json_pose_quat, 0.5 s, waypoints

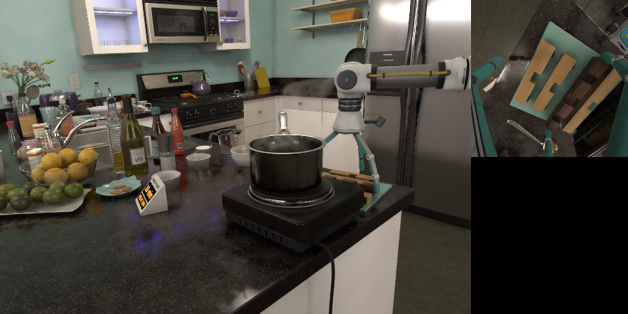R 634 -409 17, 0 0 -100, -18 98 0, 175, tips 0 -108 190, 101 54 186, -100 54 187. Base. Camera 100 392 371, 76 -58 -28, -62 -79 -5
{"arm": {"position": [0.634, -0.409, 0.017], "rotation": [0.001, 0.093, -0.996, -0.001], "gripper": 0.175, "thumb": [0.000, -0.108, 0.190], "index": [0.101, 0.054, 0.186], "middle": [-0.100, 0.054, 0.187]}, "base": [0.000, 0.000, 0.000]}

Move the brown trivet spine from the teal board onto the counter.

{"arm": {"rotation": [0.001, 0.093, -0.996, 0.001], "index": [0.088, 0.051, 0.192], "middle": [-0.087, 0.050, 0.192]}}
